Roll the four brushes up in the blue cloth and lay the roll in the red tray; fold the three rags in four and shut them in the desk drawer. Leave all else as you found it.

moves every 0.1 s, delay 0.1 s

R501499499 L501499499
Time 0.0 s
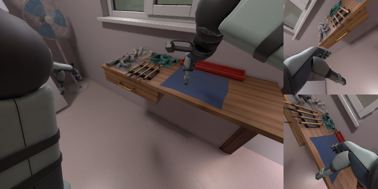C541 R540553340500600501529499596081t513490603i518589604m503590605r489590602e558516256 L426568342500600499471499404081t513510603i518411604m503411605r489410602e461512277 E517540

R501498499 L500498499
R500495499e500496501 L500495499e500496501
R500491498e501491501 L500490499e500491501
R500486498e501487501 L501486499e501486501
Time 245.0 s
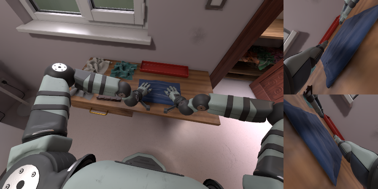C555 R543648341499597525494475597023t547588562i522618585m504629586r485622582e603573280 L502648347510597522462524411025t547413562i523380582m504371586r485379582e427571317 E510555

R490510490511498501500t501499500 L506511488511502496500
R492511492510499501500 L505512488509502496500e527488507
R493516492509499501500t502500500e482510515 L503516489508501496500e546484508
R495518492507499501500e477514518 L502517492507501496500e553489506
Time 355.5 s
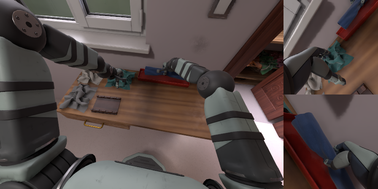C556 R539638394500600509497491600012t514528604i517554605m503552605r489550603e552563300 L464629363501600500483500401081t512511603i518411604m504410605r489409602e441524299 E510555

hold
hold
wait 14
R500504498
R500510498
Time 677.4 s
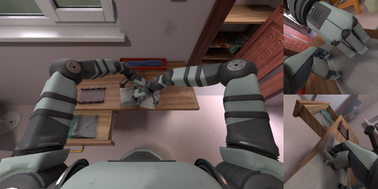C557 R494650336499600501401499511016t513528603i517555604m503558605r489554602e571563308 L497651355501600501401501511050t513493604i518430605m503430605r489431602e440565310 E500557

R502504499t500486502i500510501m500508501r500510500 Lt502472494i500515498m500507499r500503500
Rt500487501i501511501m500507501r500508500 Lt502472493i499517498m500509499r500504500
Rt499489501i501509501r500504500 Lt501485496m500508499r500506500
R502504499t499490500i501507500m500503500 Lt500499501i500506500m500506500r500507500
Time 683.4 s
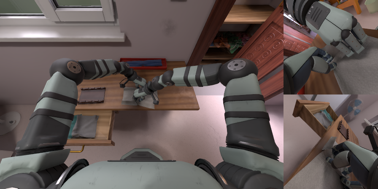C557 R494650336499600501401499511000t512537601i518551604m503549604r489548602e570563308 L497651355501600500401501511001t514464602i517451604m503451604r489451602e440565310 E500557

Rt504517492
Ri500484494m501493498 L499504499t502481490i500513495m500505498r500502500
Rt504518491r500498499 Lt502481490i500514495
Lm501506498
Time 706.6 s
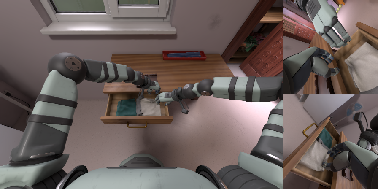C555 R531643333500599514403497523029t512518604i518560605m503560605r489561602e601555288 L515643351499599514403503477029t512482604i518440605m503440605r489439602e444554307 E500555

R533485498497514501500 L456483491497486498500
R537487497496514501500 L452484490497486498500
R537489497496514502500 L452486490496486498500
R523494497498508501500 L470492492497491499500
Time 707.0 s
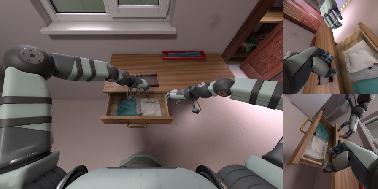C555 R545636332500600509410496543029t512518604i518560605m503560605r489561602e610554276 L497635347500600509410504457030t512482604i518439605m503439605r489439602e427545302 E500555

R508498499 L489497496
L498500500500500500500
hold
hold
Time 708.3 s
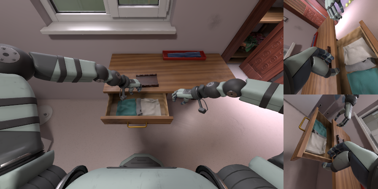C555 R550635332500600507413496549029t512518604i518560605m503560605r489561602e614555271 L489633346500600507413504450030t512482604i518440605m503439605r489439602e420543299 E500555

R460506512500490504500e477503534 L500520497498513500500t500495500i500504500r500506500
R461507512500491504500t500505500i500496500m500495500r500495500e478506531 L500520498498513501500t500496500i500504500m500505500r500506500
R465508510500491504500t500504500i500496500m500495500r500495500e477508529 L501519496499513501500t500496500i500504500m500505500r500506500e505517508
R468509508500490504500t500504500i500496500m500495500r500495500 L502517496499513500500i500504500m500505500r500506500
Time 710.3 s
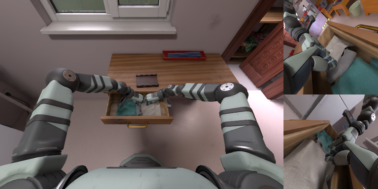C556 R509668346475597500403475500000t513537605i518545605m503542605r489542602e578582305 L493667343500600499400500500000t513464604i518457606m504459605r489458603e433569308 E500555

R500499499
hold
hold
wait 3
L500500500
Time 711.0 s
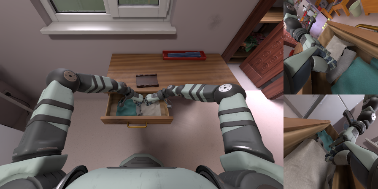C555 R509668346474597500403474500000t513537605i518545605m503542605r489542602e578583305 L493668343500600500400500500000t512465604i518457606m503460605r489458603e433570309 E500555

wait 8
Ri500498499
Lt501496500i499503499
Ri499497499
Lt501496499
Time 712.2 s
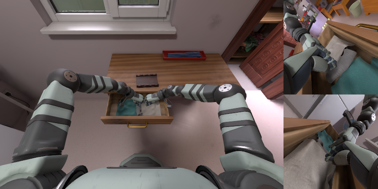C555 R509668346474597500403474500000t513537604i518545605m503542605r489542602e578583305 L493668343500600500400500500000t512465604i518457606m503460605r489458603e433570309 E500555

Lt500498499i500503499m500500499
Ri500497499
Lt500497499
Li500503499
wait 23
Lt500497498
hold
Lt500497499
R499500499
R500502499
R501504499
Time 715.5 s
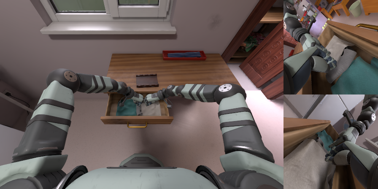C555 R509669346474597500403474500000t513537605i518545605m503542605r489542602e577583305 L493668343500600500400500500000t512465604i518457606m503459605r489458603e433570309 E500555

R501505499
R501505499
R501505499
R501505499
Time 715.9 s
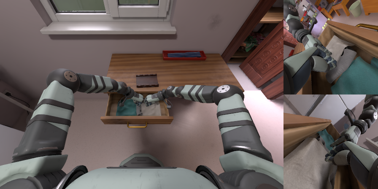C555 R509671346474597500403474500000t513537605i518545605m503542605r489542602e577585305 L493668343500600500400500500000t512464604i518457606m503459605r489458603e433570309 E500555

R500504499
R500503499
R500502499
R500502499
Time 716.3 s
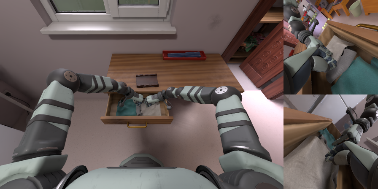C555 R510673346474597500403474500000t513537605i518545605m503542605r489542602e576587305 L493668343500600500400500500000t512464604i518457606m503459605r489458603e433570309 E500555

R500502499
R499502499
R499502499
R500502499
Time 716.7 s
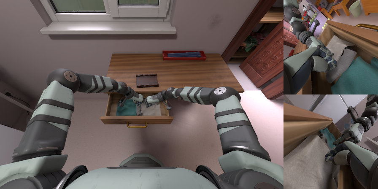C555 R510674346474597500403474500000t513537605i518545605m503542605r489542602e576588305 L493668343500600500400500500000t512464604i518457606m503459605r489458603e433570309 E500555

R500502499
R500502499
R500502499
R500502499t501512495i499493497m501495498r500496500
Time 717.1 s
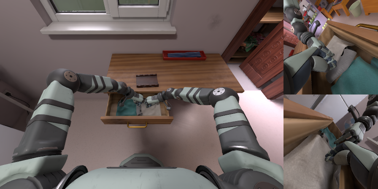C555 R510675346474597500403474500000t513537605i518545605m503542605r489542602e575589305 L493668343500600500400500500000t512464604i518457606m503459605r489458603e433570309 E500555

R500502499t503522490i499487495m501492497
R500502499t504527485i499484492m501491495
R500502498t504525486
R500502498i498484492 Li500502499
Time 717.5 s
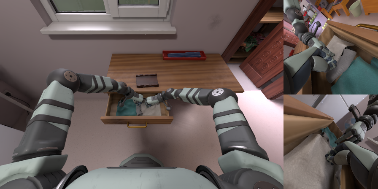C555 R510676346474597500403474500000t512541603i518545605m503540605r489539602e575590305 L493668343500600500400500500000t512464604i518457606m503459605r489458603e433570309 E500555

R500502499
hold
R500499499i497485493
Rt504520488
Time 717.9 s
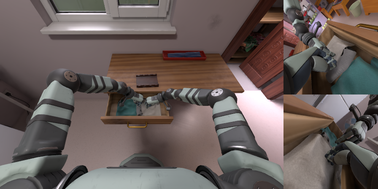C555 R509677346474597500403474500000t512544602i520543605m503540604r489539602e575590305 L493668343500600500400500500000t512464604i519457606m503459605r489458603e433570309 E500555

Lm500501500
hold
Rt504519489
hold
Li499503499
L500500499
L500502499
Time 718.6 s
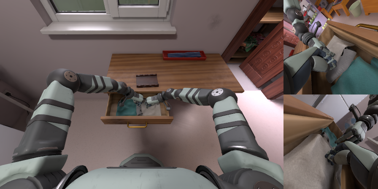C555 R510677346474597500403474500000t512546601i519543605m503540605r489539602e575590305 L493668343500600500400500500000t512464604i518457606m503459605r489458603e433570309 E500555

L501505499i500503499
L501506499
L500505499
L500505499
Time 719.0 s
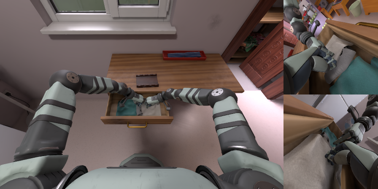C555 R510677346474597500403474500000t512546601i519543605m503540605r489539602e575590305 L493670343500600499400500500000t512464604i519457606m503459605r489458603e434572309 E500555

L501505499
L500503499
L500502499
L500502499
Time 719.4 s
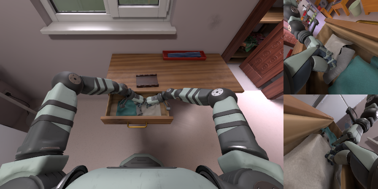C555 R510677346474597500403474500000t512546601i519543605m503540605r489539602e575590305 L494672343500600500400500500000t512464604i519457606m503459605r489458603e435573309 E500555

L500502499
L500501499
L500501499
L500501499
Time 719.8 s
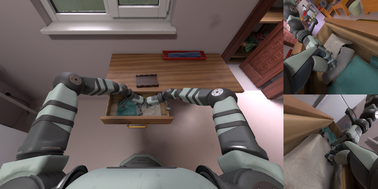C555 R510677346474597500403474500000t512546601i519543605m503540605r489539602e575590305 L494673343500600500400500500000t512464604i519457606m503459605r489458603e435574309 E500555

L499502499i499503499
L499502499
L500502499t501495498i499505498m500503499r500504500
Lt502484494i498511496m501506498
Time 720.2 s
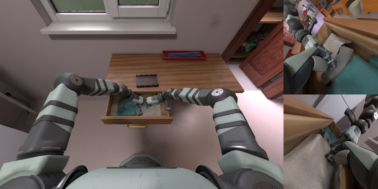C555 R510677346474597500403474500000t512546601i519543605m503540605r489539602e575590305 L493674343500600500400500500000t512464604i518457606m503459605r489458603e435575309 E500555

L500501499t504475487i498517492m501509496
L500502499t504474487i498518492
L500502499t504476487m500508495
L500502499
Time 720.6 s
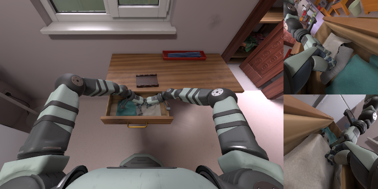C555 R510677346474597500403474500000t512546601i519543605m503540605r489539602e575590305 L494675343500600500400500500000t512461603i518459605m505461605r489462603e435576309 E500555

Lt504476487
L499501499
L499501499
hold
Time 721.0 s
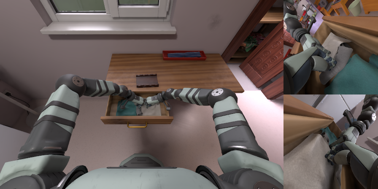C555 R510677346474597500403474500000t512546601i519543605m503540605r489539602e575590305 L494676343500600500400500500000t512461603i518459605m505461605r489462603e436577309 E500555

L500500500
hold
Lm499509495
hold
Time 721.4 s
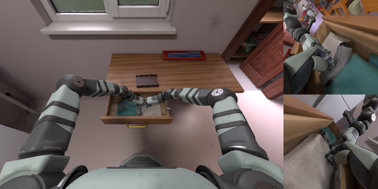C555 R510677346474597500403474500000t512546601i519543605m503540605r489539602e575590305 L494676343500600500400500500000t512461603i518460605m505461605r489462603e436577309 E500555

hold
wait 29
L500501499
R500500499 L499502499
L497501498
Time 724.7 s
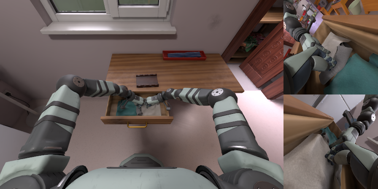C555 R510677346474597500403474500000t512546601i519543605m503540605r489539602e575590305 L494676343500600500400500500000t512460603i518460605m504461605r489462603e436577309 E500555

L494500499
L493499499
L493500499m500509495
L493500499
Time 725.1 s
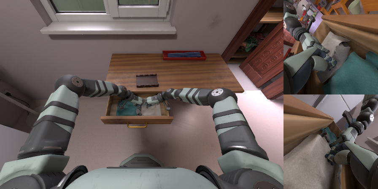C555 R510677346474597500403474500000t512546601i519543605m503540605r489539602e575590305 L491676343501600500400501500000t512460603i518460605m504460605r489462603e435577309 E500555

L493500499
L494499499
L494499499
L493499499
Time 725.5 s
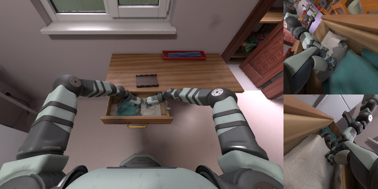C555 R510677346474597500403474500000t512546601i519543605m503540605r489539602e575590305 L489676343501600500400501500000t512460603i518460605m504460605r489462603e433577309 E500555

L494500499
L496500499
hold
L500499499
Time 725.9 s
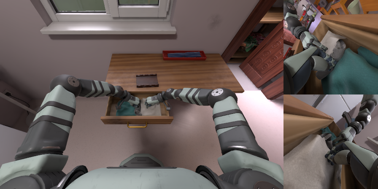C555 R510677346474597500403474500000t512546601i519543605m503540605r489539602e575590305 L487677343501600500400500500000t512460603i518460605m504460605r489462603e432576309 E500555

hold
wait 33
L497499499
L494499499
L493498499
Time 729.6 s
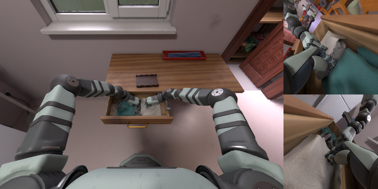C555 R510677346474597500403474500000t512546601i519543605m503540605r489539602e575590305 L486677343500600500400500500000t512460603i518460605m504460605r489462603e431576309 E500555

L494496500
L495492500
L496489499
L498487498
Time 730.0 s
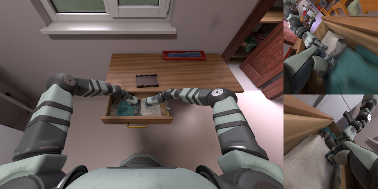C555 R510677346474597500403474500000t512546601i519543605m503540605r489539602e575590305 L484674343501600500400501500000t512460603i518460605m504460605r489462603e430575308 E500555

L500485499
L502483499
L503482499t502497499i499502499m499500499r500497500
L502488499t501500500i500501500m499499500r500496500
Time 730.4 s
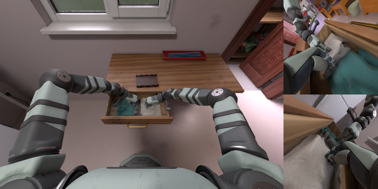C555 R510677346474597500403474500000t512546601i519543605m503540605r489539602e575590305 L484669343500600500400500500000t512460603i518460605m504460605r489462603e428569308 E500555

Lt500500499i500501499m499498500
Lt500500499i500502499
Lt500499499i499503499
hold
hold
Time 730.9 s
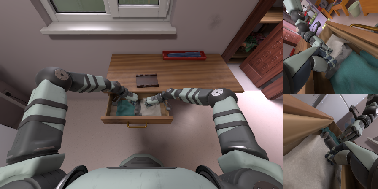C555 R510677346474597500403474500000t512546601i519543605m503540605r489539602e575590305 L484666343501600500400500500000t512462603i519457606m503459605r489458603e428567307 E500555

Li500503499
hold
hold
hold
Lm500501500
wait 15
Li499502499
hold
hold
hold
hold
hold
hold
hold
hold
hold
hold
hold
Lt499499499
hold
Li500502500
hold
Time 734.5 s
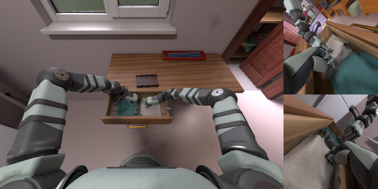C555 R510677346474597500403474500000t512546601i519543605m503540605r489539602e575590305 L484666343500600500400500500000t512463603i519457606m503459605r489458603e428567308 E500555

hold
hold
hold
L502497497500500505500t499500500i499501500m500499500r500499500
L503495496500500510500t499511502i500492502m500490502r499490502
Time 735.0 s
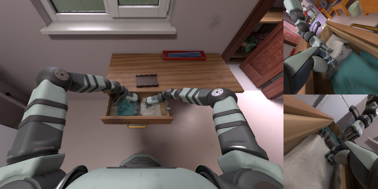C555 R510677346474597500403474500000t512546601i519543605m503540605r489539602e575590305 L484666343500600500400500500000t512463602i519457606m503459605r489458603e428567308 E500555

L503495497501500510500t499529503i501475503m499472503r499473502
L502498497501500508500t500538501i501467501m500469501r500466500
R500500499 L501502498i500472498m501472498r501475498
L501505499500500502500t501516498i498483497m501485497
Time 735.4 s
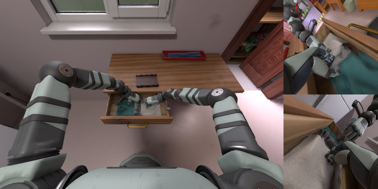C555 R509677346474597500403474500000t512546601i519543605m503540605r489539602e575590305 L485665342487599500401487500050t511493606i520431609m502431608r488428604e434562308 E500555

L501509499t501506499i498490497m501492498r501494498
L501511499i499494498
L500507499i500496498
L500502499t501499500i500497498
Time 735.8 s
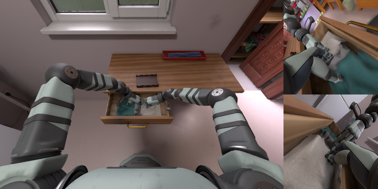C555 R510677346474597500403474500000t512546601i519543605m503540605r489539602e575590305 L485669342486599500401486500069t512503604i518422607m503419605r490419602e436564309 E500555

Li500497498
Li500497498
Li500496498
Li500496498
Li500496498
Li500497498
Li500497498
Li500497498
Li500496498
Li500496498
Li500496498
Li500496498
Li500496498
Li501497498
Li501497498
Li500497498
Li500496498
Li500496498
Li500496498
Li500496498
Li500496498
Li500497498
Li500497498
Li501497498
Li501496498
Li500496498
Li500496498
Li500496498
Li500496498
Li500497498
Li500497498
Li500497498
Li501496498
Li501496498
Li500496498
Li500496498
L500501499i500496498
L500504499i500497498e498509501
L500507499i500497498e498511501
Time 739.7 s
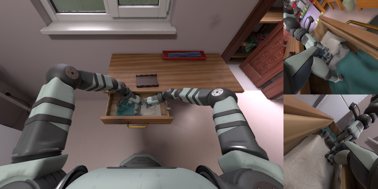C555 R510677346474597500403474500000t512546601i519543605m503540605r489539602e575590305 L485669342486599500401486500068t513502604i517422607m504419605r490419602e436565309 E500555

L500508499500500499500i500497498e501510501
L500508499i500496498e503509501
L500508499i500496498e502510501
L499507499i501496498
